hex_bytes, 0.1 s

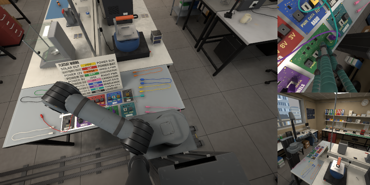R -247 781 245, 46 88 11, 86 -48 19, 21. Base. Camera 1706, 0 89 46, 100 0 0

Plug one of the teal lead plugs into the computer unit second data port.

8007FF80C800800800E8C800800800
